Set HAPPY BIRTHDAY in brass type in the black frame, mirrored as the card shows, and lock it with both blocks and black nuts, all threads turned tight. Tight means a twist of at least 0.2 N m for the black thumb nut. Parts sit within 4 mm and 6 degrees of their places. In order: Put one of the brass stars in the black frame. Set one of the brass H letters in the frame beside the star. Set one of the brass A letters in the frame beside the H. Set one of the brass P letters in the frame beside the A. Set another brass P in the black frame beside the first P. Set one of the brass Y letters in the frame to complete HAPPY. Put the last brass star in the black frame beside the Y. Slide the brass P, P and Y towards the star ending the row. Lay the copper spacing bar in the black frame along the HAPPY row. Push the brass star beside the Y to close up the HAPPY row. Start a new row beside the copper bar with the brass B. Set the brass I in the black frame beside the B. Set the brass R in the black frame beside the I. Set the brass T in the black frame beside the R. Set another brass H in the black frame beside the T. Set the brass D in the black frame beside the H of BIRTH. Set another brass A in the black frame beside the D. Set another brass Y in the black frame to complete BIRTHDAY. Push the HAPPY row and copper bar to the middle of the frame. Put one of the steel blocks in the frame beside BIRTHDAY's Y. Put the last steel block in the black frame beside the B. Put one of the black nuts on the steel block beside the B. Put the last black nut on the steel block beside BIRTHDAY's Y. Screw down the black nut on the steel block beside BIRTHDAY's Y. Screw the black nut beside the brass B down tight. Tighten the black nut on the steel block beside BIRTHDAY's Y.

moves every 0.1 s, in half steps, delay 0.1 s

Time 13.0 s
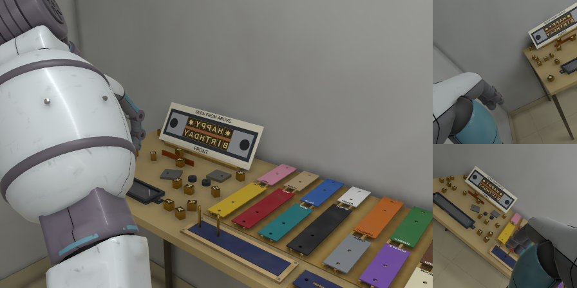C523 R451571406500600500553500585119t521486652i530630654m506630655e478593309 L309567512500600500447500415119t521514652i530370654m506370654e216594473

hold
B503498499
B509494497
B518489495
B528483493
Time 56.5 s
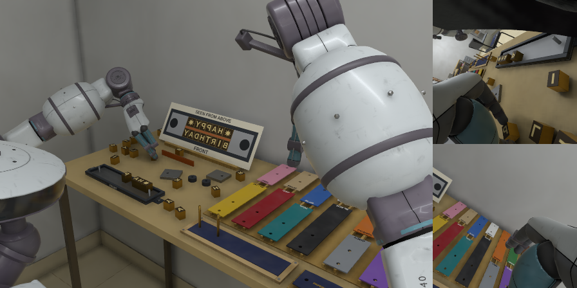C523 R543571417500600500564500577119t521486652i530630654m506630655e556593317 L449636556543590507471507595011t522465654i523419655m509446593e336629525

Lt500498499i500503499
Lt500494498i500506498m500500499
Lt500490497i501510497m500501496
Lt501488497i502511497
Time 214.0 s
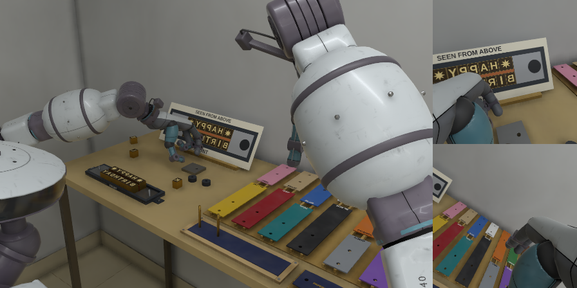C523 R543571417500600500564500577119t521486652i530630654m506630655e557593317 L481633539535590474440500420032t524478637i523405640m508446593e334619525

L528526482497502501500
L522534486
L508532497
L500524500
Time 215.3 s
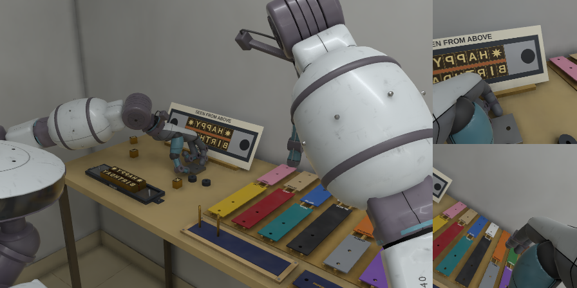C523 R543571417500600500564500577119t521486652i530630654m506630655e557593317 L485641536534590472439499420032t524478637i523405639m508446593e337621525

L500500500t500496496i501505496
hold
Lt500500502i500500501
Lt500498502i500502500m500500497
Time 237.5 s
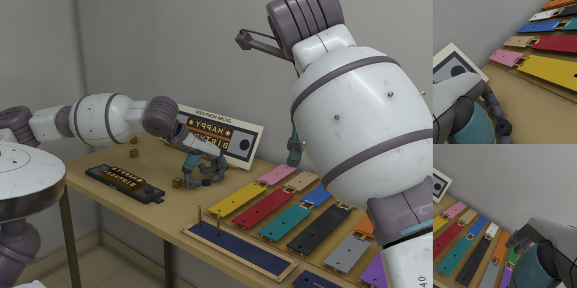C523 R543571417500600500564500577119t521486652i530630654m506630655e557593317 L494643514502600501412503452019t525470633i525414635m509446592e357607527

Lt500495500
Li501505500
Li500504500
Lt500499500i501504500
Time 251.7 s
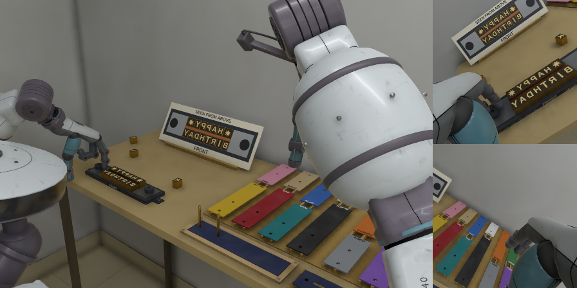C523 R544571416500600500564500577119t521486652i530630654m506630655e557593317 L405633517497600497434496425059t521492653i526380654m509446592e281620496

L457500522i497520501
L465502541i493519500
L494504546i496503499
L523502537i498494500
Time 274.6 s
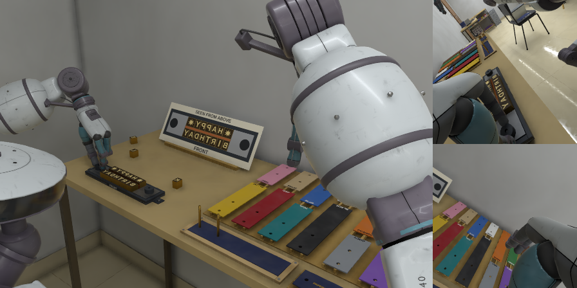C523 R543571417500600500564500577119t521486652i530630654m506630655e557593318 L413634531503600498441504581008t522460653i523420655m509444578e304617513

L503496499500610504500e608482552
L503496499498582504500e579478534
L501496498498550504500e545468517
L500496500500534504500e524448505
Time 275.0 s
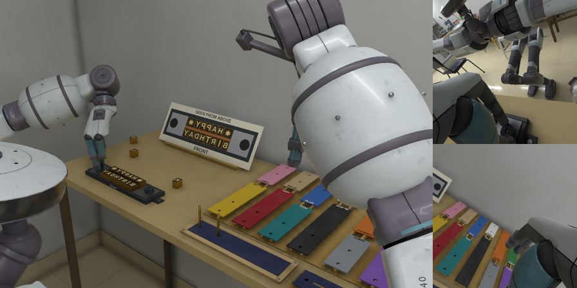C523 R543571417500600500564500577119t521486652i530630654m506630655e557594318 L413634531501600496499504600008t521460653i524421655m509444578e320613520

Re499494493 L500496500501524503500e512446497
hold
hold
hold
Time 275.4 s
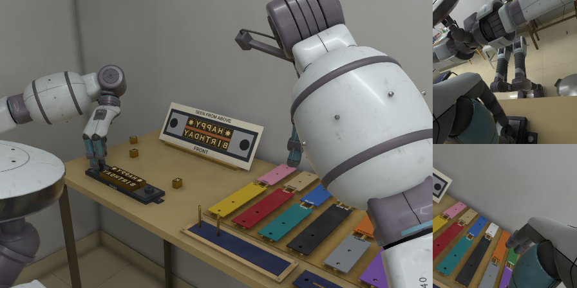C523 R543571416500600500564500577119t521486652i530630654m506630655e556593317 L413634531500600497509503600008t521461653i524421654m509444578e321606520

Lt501493498i501508498
Lt500497499i500504499
L499498502501500498500t500501500i500501500
Li500499500
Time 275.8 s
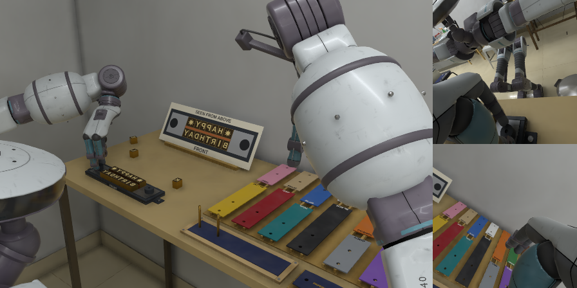C523 R543571417500600500564500577119t521486652i530630654m506630655e557593317 L413634531500600497509503600009t521461653i523420655m509444578e321606519

L498500499499500497500t500501500
L498498499t500501500i500500499
L500496500t500502500i500499500
Re500502500 L502484501501500503500t500504500i500496500e504484500
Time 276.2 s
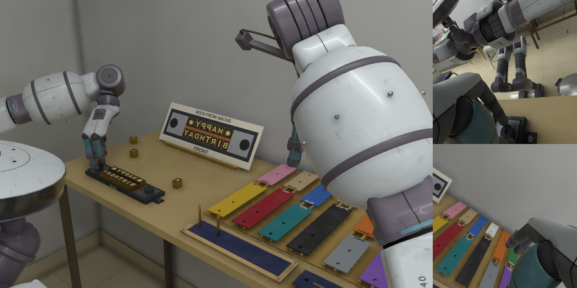C523 R543571417500600500564500577119t521486652i530630654m506630655e556593317 L413633531501600496509504600011t521463653i523419654m509444578e321607519

L500472500t500505500m500500502e508466497
L501462498501500503500i500498500m500501507e504450491
L500458500t501503500m500502509e505446489
L500472500m500501509
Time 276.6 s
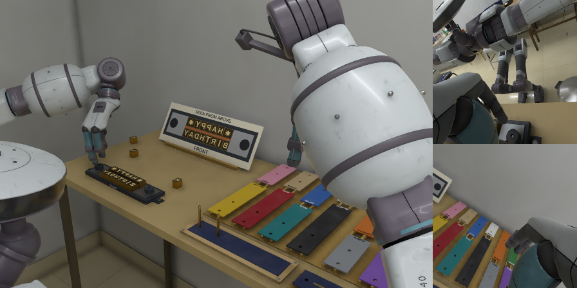C523 R543571416500600500564500577119t521486652i530630654m506630655e557593317 L413626531499600497509503600017t521467653i523415655m509445585e322597518

Li499500500m499500507
hold
hold
Lm500500501
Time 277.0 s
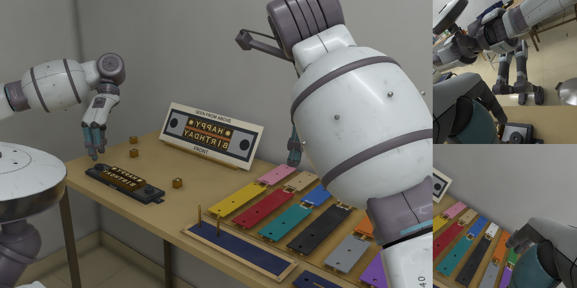C523 R543571417500600500564500577119t521486652i530630654m506630655e557593318 L413624531499600497509503600017t521468653i523415655m508446592e322596518

Lt500505502i500493502m500500501
Lt500519503i499481502
Lt500531502i499466500
Lt500533498i499465496
Lt500526496i500477496
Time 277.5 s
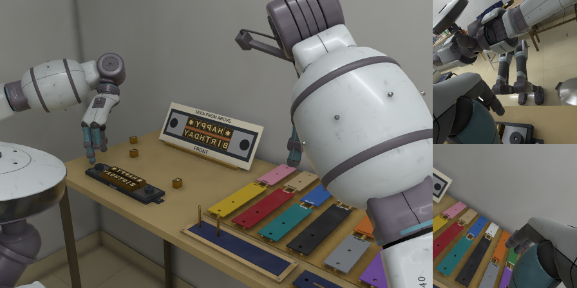C523 R543571417500600500564500577119t521486652i530630654m506630655e557593318 L413624531499600497509503600065t521499655i521380655m508446592e322596518

hold
hold
hold
L496498498500480500500t500495501i500501500e481520498
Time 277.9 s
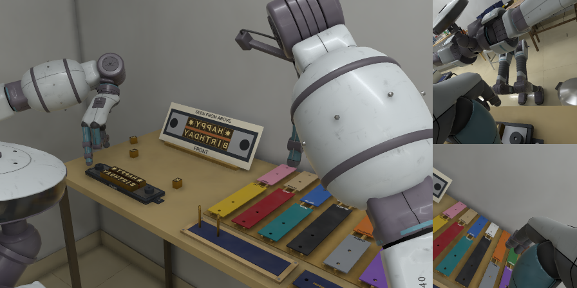C523 R543571417500600500564500577119t521486652i530630654m506630655e557593318 L413624531499600497509503600085t521513652i521371653m508446592e322596518

L492494494500456500500t500491501i500505501e460536492
L485492491502434501500t500489501i500507502e437554484
L481490489502418501500t500490500i500509501e426568479
L479490488502410501500t500490500i500510501e419568471
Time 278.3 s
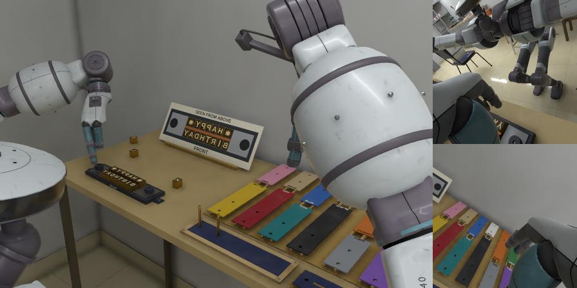C523 R543571417500600500564500577119t521486652i530630654m506630655e556593317 L411623529499600499464501593068t521501653i522379655m508446592e311607515

L479488488502408501500t500495500i500510500e415552460
L480488486502408501500t500495500i500505500
L482488487502410501500i500504500
L482492487502410501500t500499500i500501500
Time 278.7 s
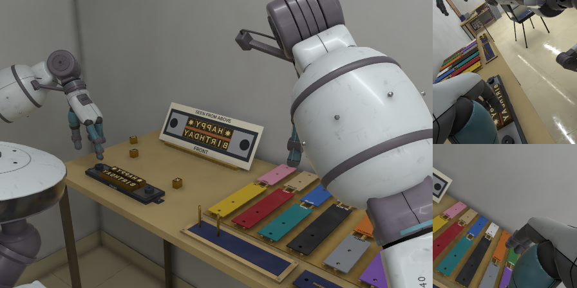C523 R543571417500600500564500577119t521486652i530630654m506630655e557593317 L406621527497600500414498550056t522494653i522388655m508446592e294615506

L482496487502408501500t500496500i500505500m500500499
L482498487502408501500t500499500i500501500m500500501
L482500487500410500500i500501500m500500501
L481504489499410502500i500501500
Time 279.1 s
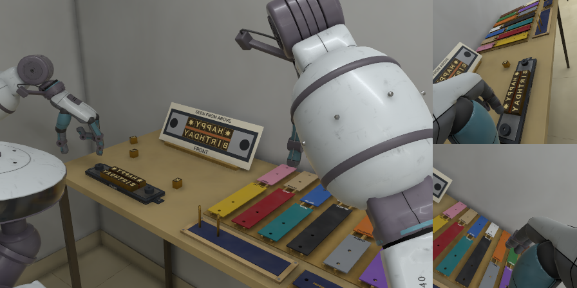C523 R543571417500600500564500577119t521486652i530630654m506630655e557593317 L402620525496600499401496484053t522492653i522391655m508446593e282618497

L481506489501410503500
L484512488501414503500
L487520490499426502500
L492534494499454502500
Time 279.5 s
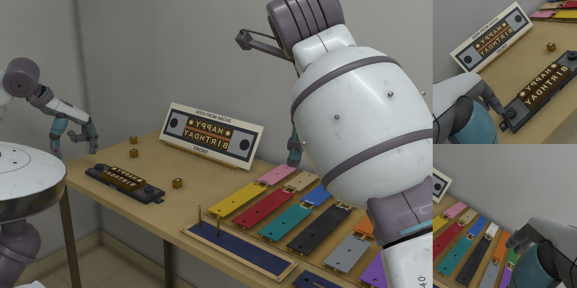C523 R543571416500600500564500577119t521486652i530630654m506630655e557593317 L399622522497600495429495429053t522492653i522392655m508446593e279619495

L495542497499482502500
L498530499
L500512500502500501500
hold
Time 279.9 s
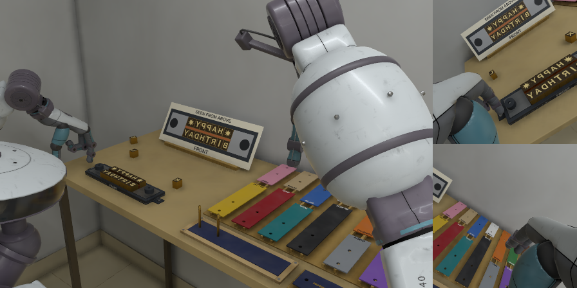C523 R543571417500600500564500577119t521486652i530630654m506630655e557593317 L398629522497600495436494424053t522492653i522392655m508446593e278620493

L500500500500500500500
hold
L499508502
L498516504503500499500
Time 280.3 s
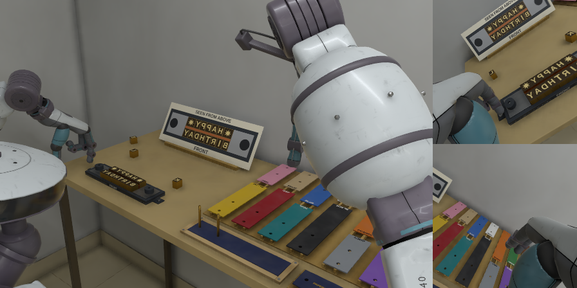C523 R543571417500600500564500577119t521486652i530630654m506630655e557593317 L398629522497600495436494424053t522492653i522392655m508446593e278620493

L498520504
L501518507
L515512516
L527506523
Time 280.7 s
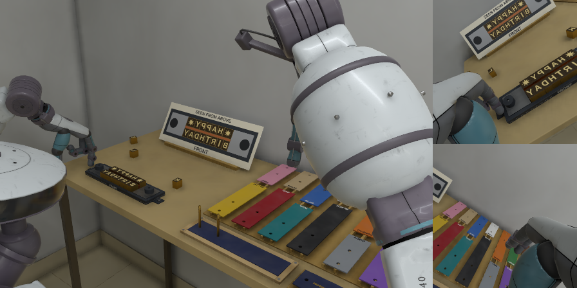C523 R543571417500600500564500577119t521486652i530630654m506630655e557593317 L398633524497600496436495424053t522492653i522392655m508446593e276621492

L537502515
L540500499
L532500479
L520500463
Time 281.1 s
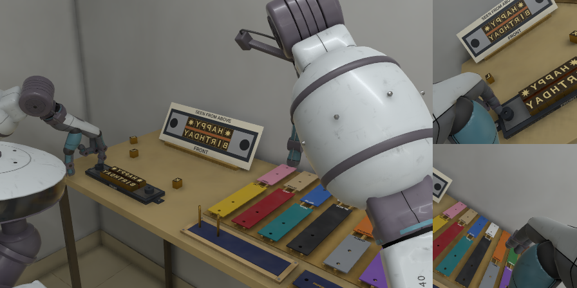C523 R543571417500600500564500577119t521486652i530630654m506630655e557593318 L406633525497600496436495423055t522492653i520388654m508446593e283619498

L499500455
L477498459i502510501
L460498472i501516502
L452500495i499521502
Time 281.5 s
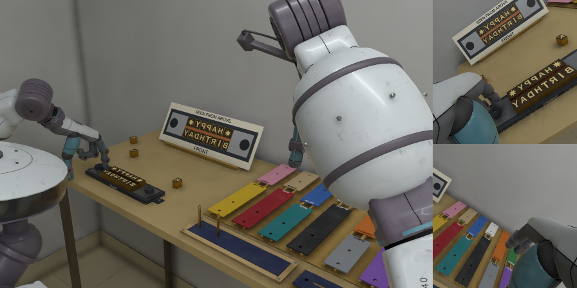C523 R544571416500600500564500577119t521486652i530630654m506630655e557593317 L406633518497600497435496424060t522492653i526378653m508446593e282619497

L455502521499496502500i497520501
L470504541i497510500
L500502542i498497500
L523500535i498493500
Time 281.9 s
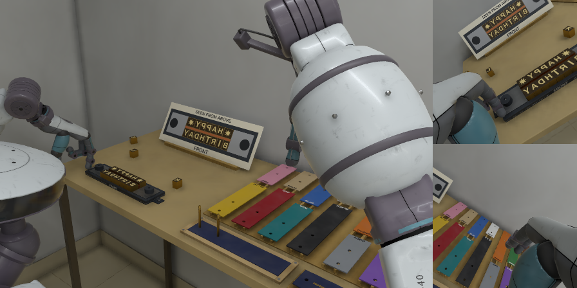C523 R543571417500600500564500577119t521486652i530630654m506630655e556593318 L399633524497600496436495424049t522492653i523399655m508446593e277621492

L538500518i498493500
L539500501
L532500479
L520500463i502500500
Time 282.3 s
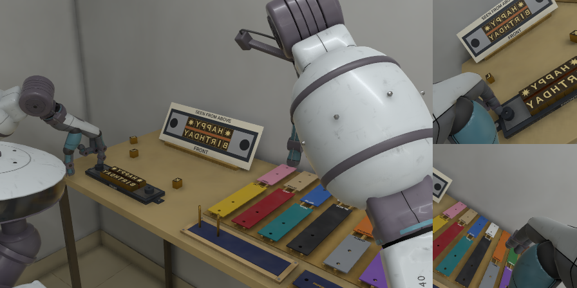C523 R543571417500600500564500577119t521486652i530630654m506630655e557593318 L406633525497600496436495423055t522492653i519388654m508446593e283619499

L500498453
L480498458i503510501
L462500473i502517502
L452500493i500522502
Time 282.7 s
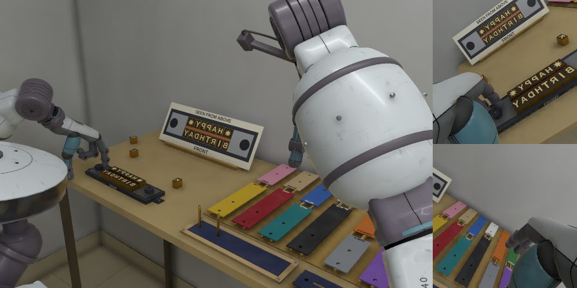C523 R544571416500600500564500577119t521486652i530630654m506630655e557593317 L405633517497600497435496424060t521492653i527378653m508446593e281620496

L454504518i496523501
L464506539i493517500
L486504526i497500500
L498500508i498493500
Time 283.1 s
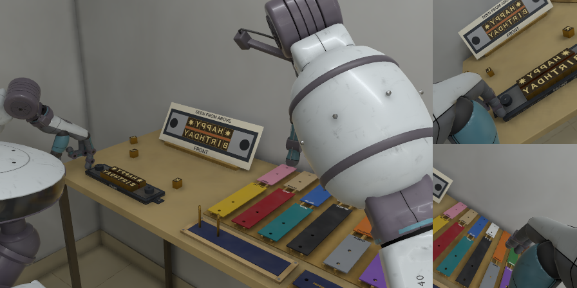C523 R542571417500600500564500577119t521486652i530630654m506630655e557593318 L398633522497600496435496424049t521493653i523401655m508446593e276621491

Li499492500
hold
L503500504i500498500
L512500517
